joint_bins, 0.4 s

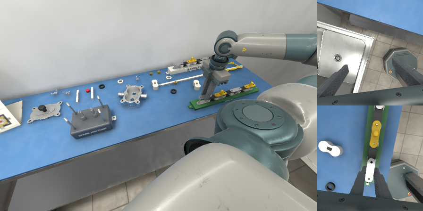R joints 74 111 -79 134 -88 83 -42, 273 -551 68, 0 0 -100, -91 42 0, 22. L joints -10 120 23 108 122 -91 27, 451 474 306, 0 0 -100, 0 -100 0, 128. Torso joints 689. Base. Head -44 49. Camera 108 -55 530, 46 -45 -76, -70 -72 0

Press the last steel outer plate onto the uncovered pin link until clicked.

126 128 123 128 123 122 128 1 128 128 128 128 128 128 128 255 128 128 128 128 128 128
